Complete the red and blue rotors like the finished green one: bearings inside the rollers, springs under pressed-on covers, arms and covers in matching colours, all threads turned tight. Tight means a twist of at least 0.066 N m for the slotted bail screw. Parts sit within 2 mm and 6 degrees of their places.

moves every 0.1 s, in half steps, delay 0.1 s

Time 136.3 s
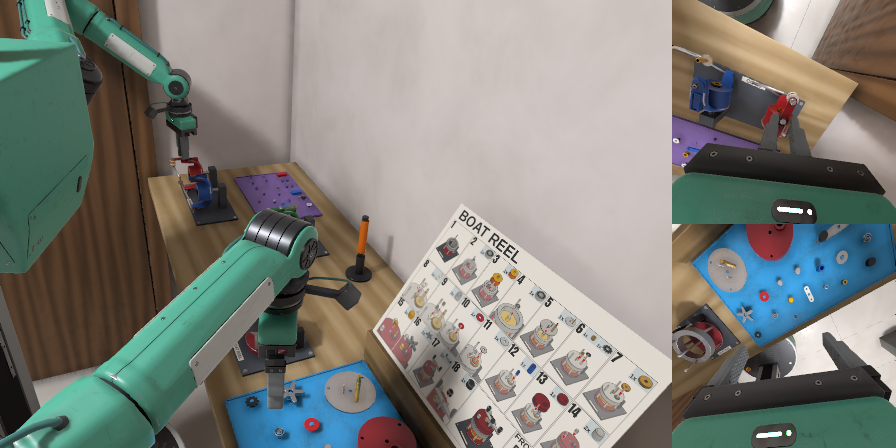C530 R490638376499600500506500400110e442596296 L397655594500600500431500572016e325544578

L499498498500382500500e503500501
L499498498500384500500
L499498498502384499500
L499494498502392499497e503496501
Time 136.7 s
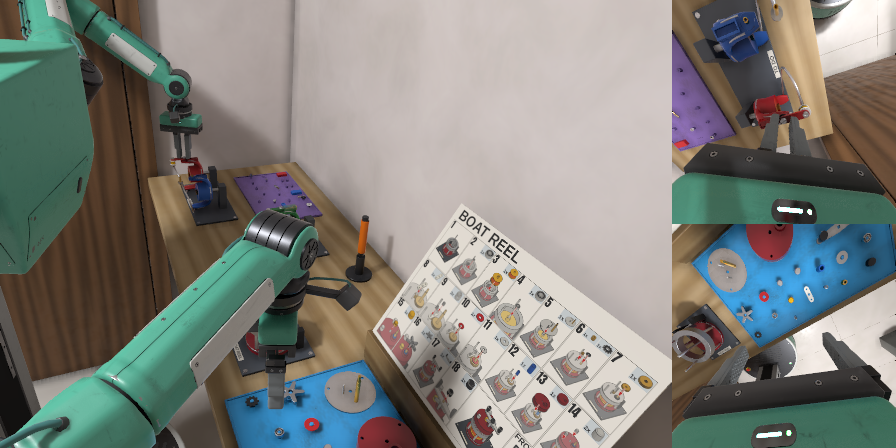C530 R490639376499600500506500400110e442596296 L397655594500600500400500497016e325543578

L502484499500428500500
L510474501500470500500
L539472507
L569478515500496500500
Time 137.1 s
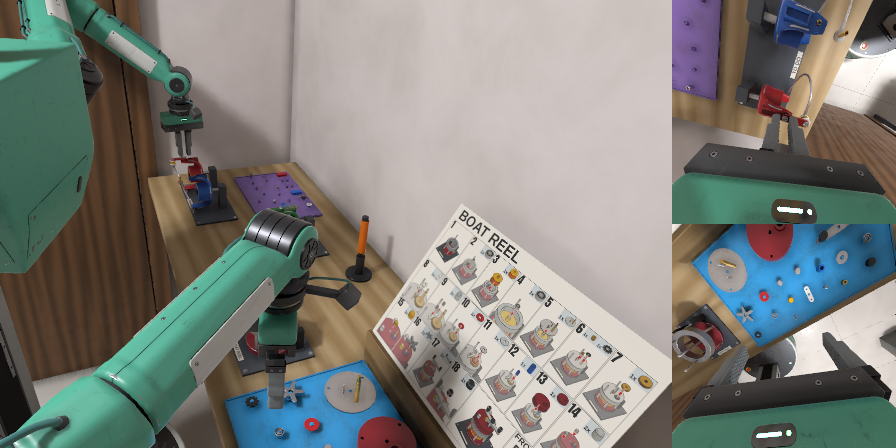C530 R490638376499600500506500400110e442596296 L398652594500600500415500448013e325542578

L596492522498494501500
L611504528500494500500
L613526527500494500500
L607546525502492499500
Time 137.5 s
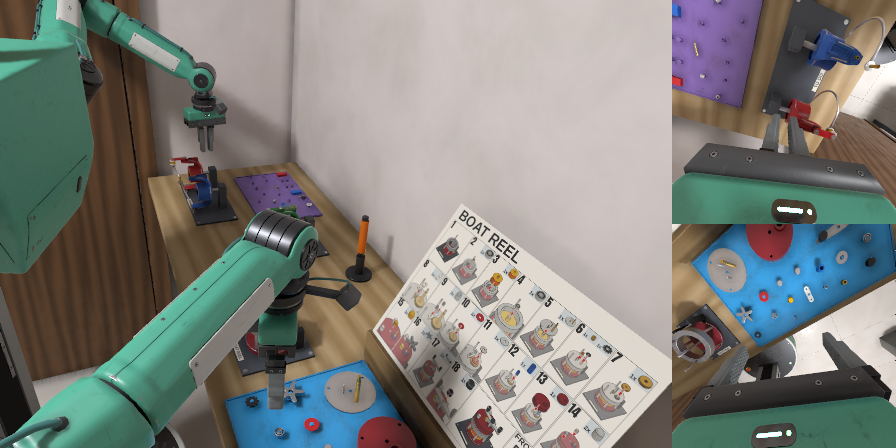C530 R490639376499600500506500400110e442596296 L417650599499600500417499445013e337550585

L602558524502492499500
L602562524502492499500
L602560524502494499500
L602560524502494499500
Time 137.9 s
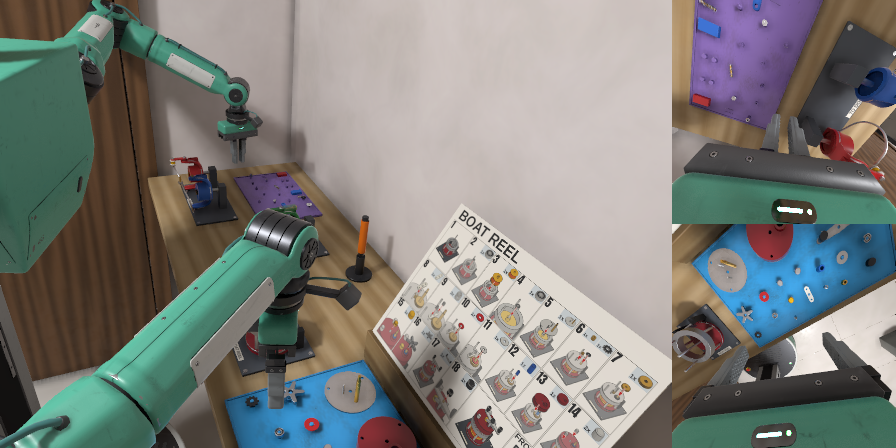C530 R490638376499600499506500400110e442596296 L439661605499600500420499440013e356565593

L599558523502494499500
L591556521502492499500
L573542518
L549528513502496499500
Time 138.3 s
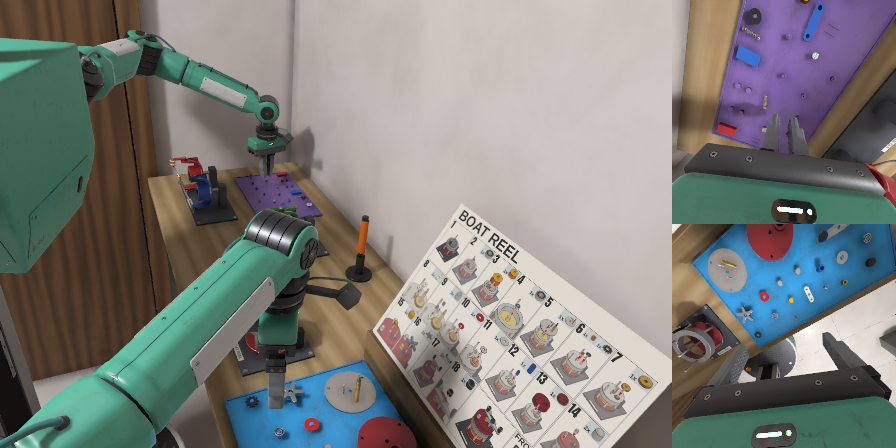C530 R490639376499600499506500400110e442596296 L460674609499600500423499436013e376582595

L523512507
hold
hold
hold
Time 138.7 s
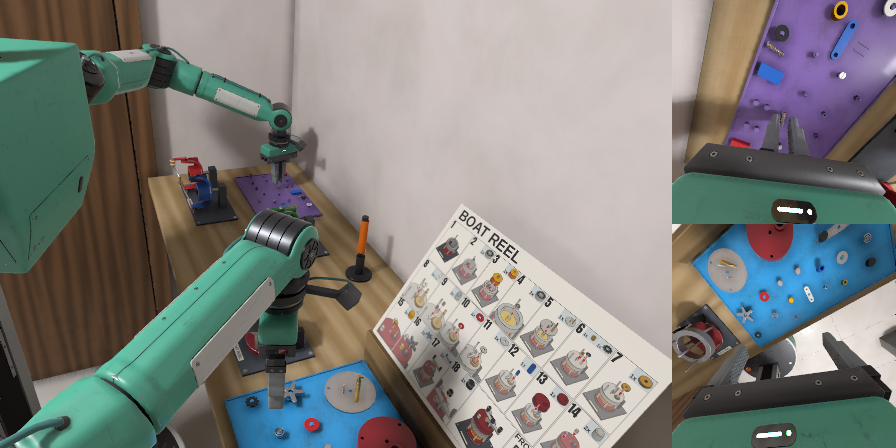C530 R490638376499600499506500400110e442596296 L467678611499600500424499435013e383588593

L497510499
L497522499
L499526498
L499520498
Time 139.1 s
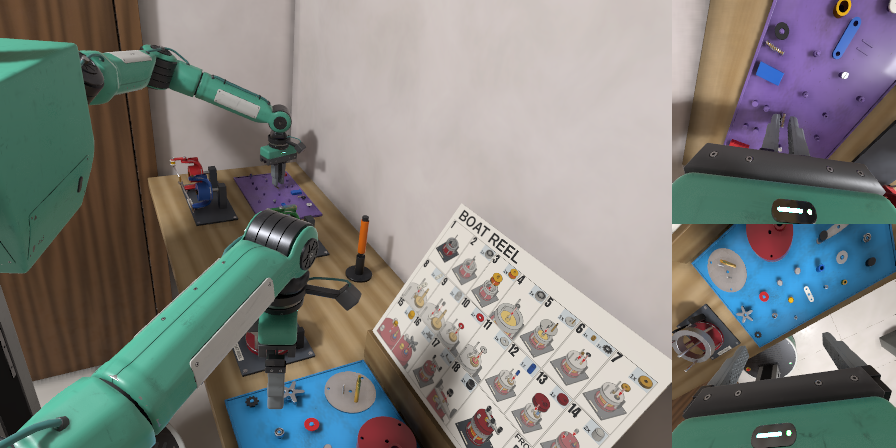C530 R490639376499600500506500400110e442596296 L467681611499600500424500435013e383589593

L498510497
L496502498
hold
L497496499500500500497
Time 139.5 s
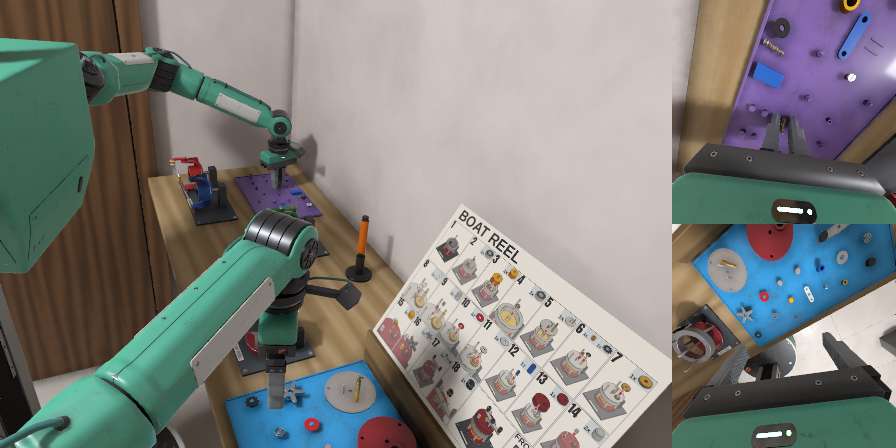C530 R490638376499600499506500400110e442596296 L467684611499600500424500435013e384590593

L499496498
hold
L499498498500500500497
hold
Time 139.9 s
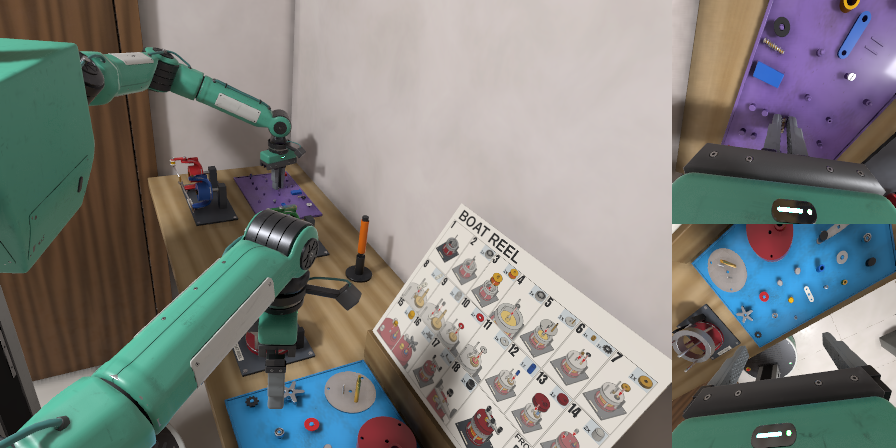C530 R490638376499600499506500400110e442596296 L467684611499600500424500435010e384590593

hold
hold
L499498498502500499497
hold
hold
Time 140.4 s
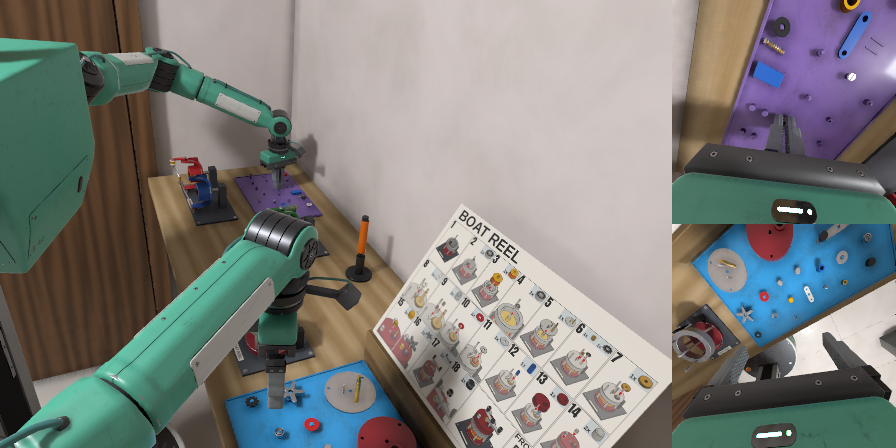C530 R490638376499600499506500400110e442596296 L467684611499600500424500435005e384590593

L498482497500500500506
L496468498
L492458498
L484458496500494500500
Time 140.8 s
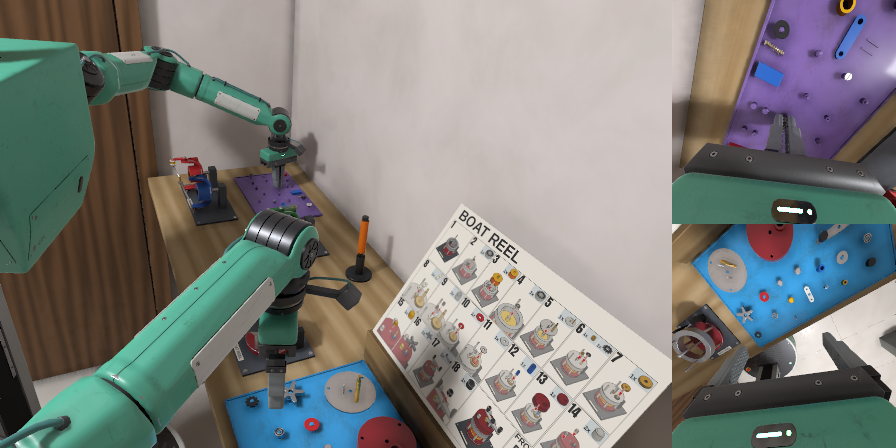C530 R490639376499600499506500400110e442596296 L467681611499600501424500435006e383589593

L462456490500478500500
L435454484499460498506
L411446478499446498500
L394438474498438501500
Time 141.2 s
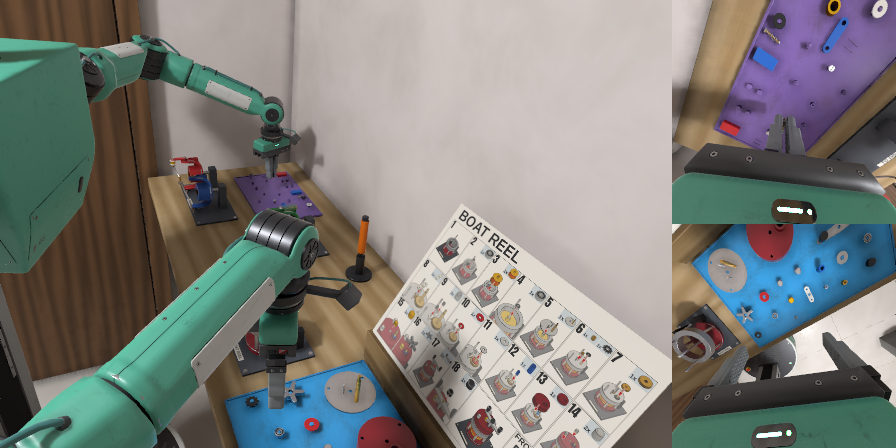C530 R490639376499600499506500400110e442596296 L459672610500600501435501424006e374581595

L386432472498434501500e402418490
L387436473498434501500e404426482
L398442476498436501500e412434477
L409448479499440498500e421438472
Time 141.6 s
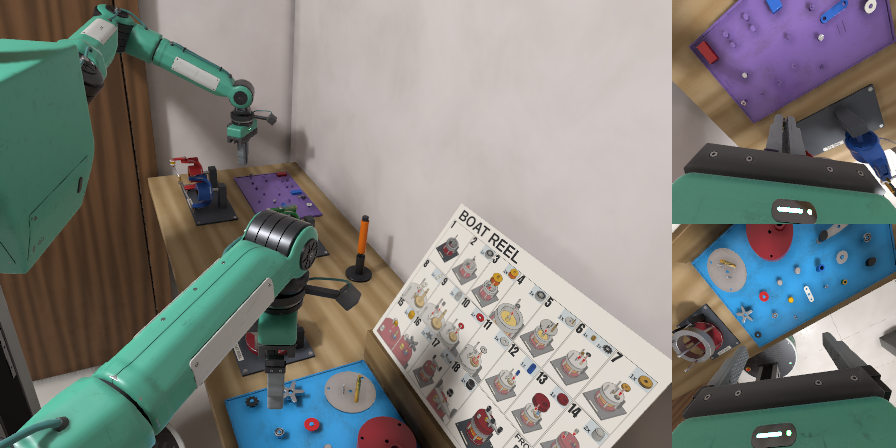C530 R490639376499600500506500400110e442596296 L437660605500600501475501403006e354564593

L414452480500448493500
L414458480504454486500
L410478481505452481500
L412500480504452479500
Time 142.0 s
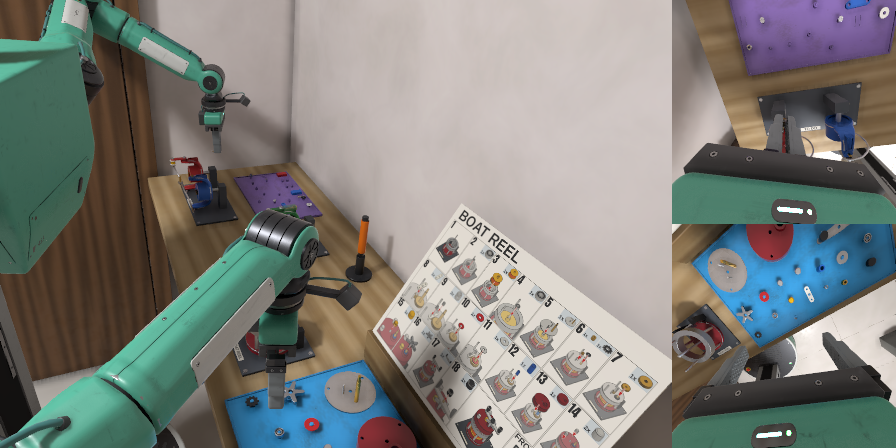C530 R490639376499600499506500400110e442596296 L419650601504600502514501401006e336550585

L434516485502464483500
L463520492501478490500
L486514496e492504498
hold
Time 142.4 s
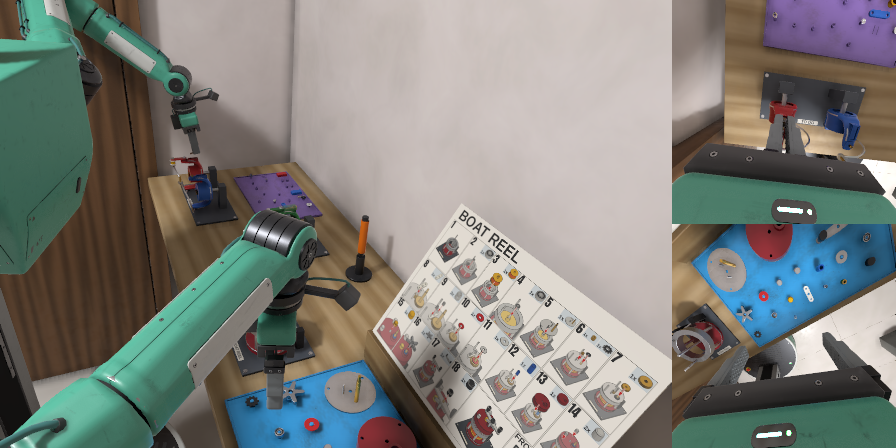C530 R490638375499600500506500400110e442596296 L406652598515599507539500408006e325542577

L497498499500500500500
hold
hold
hold
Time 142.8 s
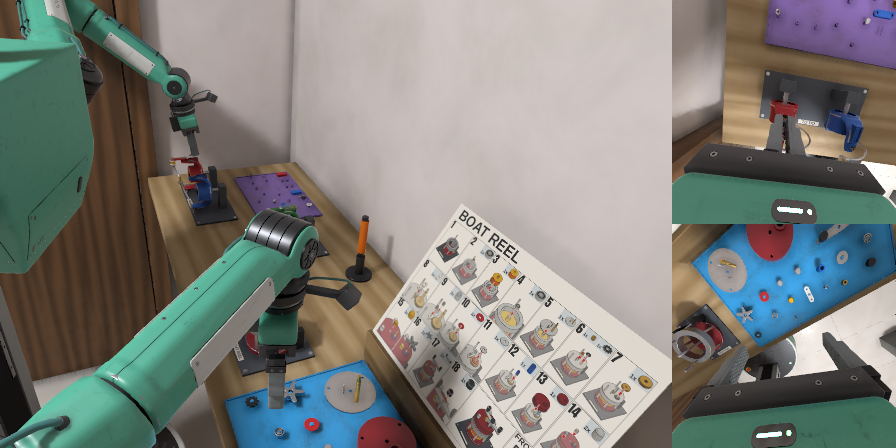C530 R490639376499600499506500400110e442596296 L405653598515599507541500409006e324542577

L502504499
L502510499
L499510498
L496506498
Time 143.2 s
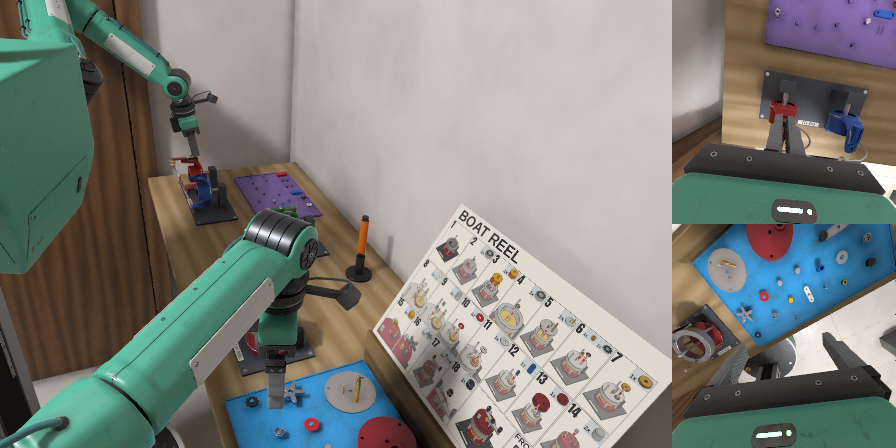C530 R490639376499600500506500400110e442596296 L405654598515599507541500409006e325543578

L493502495
L493498495
L494496497
hold
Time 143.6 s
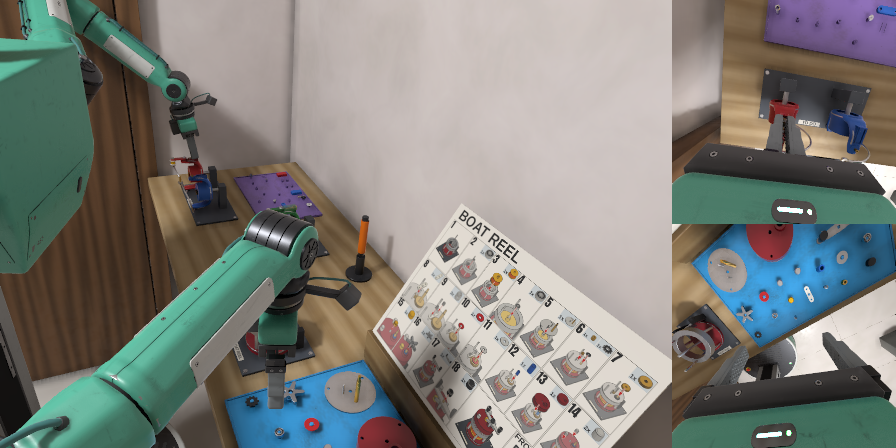C530 R490639376499600500506500400110e442596296 L405655597515599507540500409006e325543578

hold
L496498498500500500510
L496498498500500500505
hold
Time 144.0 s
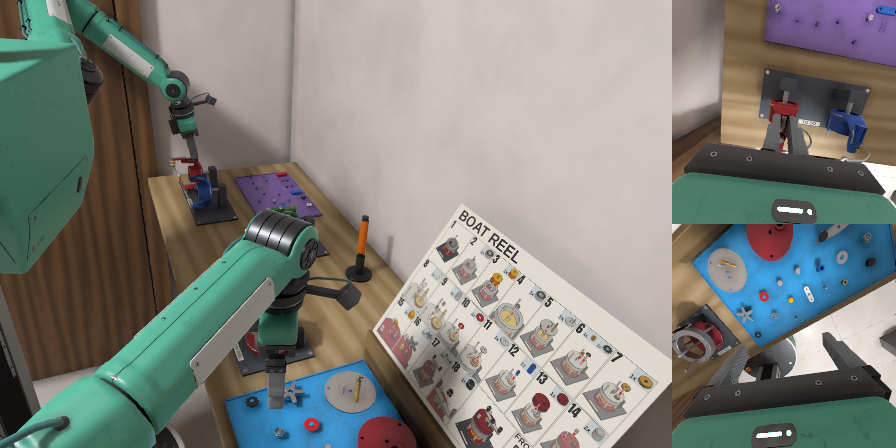C530 R490639376499600500506500400110e442596296 L404655597515599507540500409016e325543578

hold
hold
hold
L502482499
L507468505500500500513
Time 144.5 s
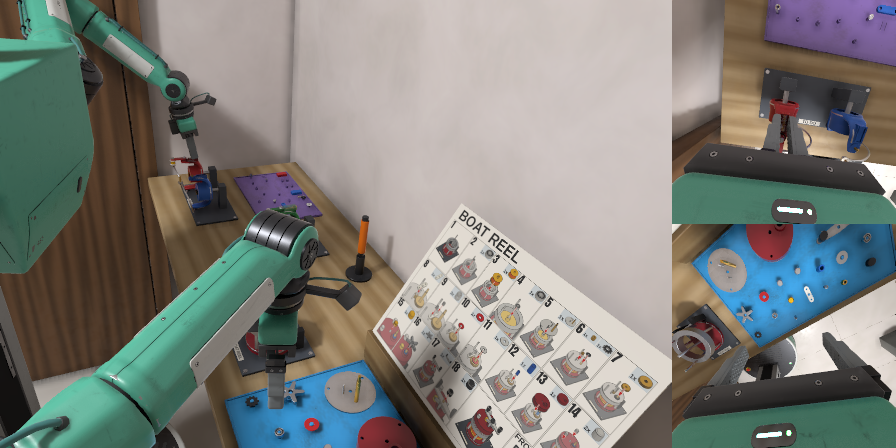C530 R490639376499600499506500400110e442596296 L404655597515599507540500409011e325543578

L527468519498500508500
L554480533493500516500
L578508547491500519500
L592532558492498521500
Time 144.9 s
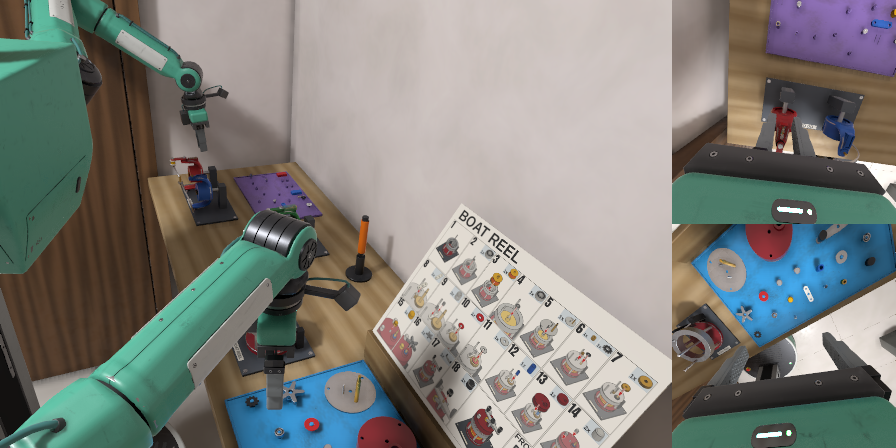C530 R490638375500600500506500400110e442596296 L410650601510599505540501408024e329544581

L598546561495498515500
L598550561
L597548559500500500500
L597548559
